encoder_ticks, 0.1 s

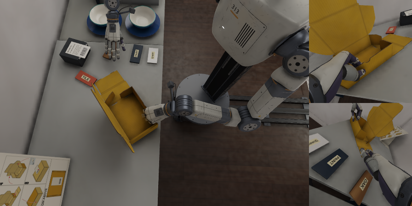R joints 19 77 -41 91 119 -46 -69, 462 -414 828, 4 8 -100, 58 81 9, 30, tips 55 103 75, 27 143 97, 4 153 102, -17 144 97, -39 120 89. L joints 17 13 -35 106 14 -62 33, 531 -1 832, 9 -34 -94, -96 21 -16, 0, tips 20 -43 123, 21 -55 125, 5 -52 124, -13 -48 121, -27 -49 109. Torso joints 709. Base. Camera 661 229 1728, -19 -26 -95, -83 55 1
2259,2927,1586,3082,3403,1530,1267,30,55,103,75,27,143,97,4,153,102,-17,144,97,-39,120,89,2238,2200,1646,3255,2209,1339,2429,0,20,-43,123,21,-55,125,5,-52,124,-13,-48,121,-27,-49,109,709,0,0,2048

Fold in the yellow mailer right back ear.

2436,2829,1502,3124,3075,1443,1655,30,56,104,74,27,143,97,4,154,100,-17,144,98,-40,122,86,2237,2198,1644,3243,2208,1342,2428,0,17,-71,108,20,-35,116,5,-44,120,-12,-47,121,-26,-49,109,708,0,0,2048
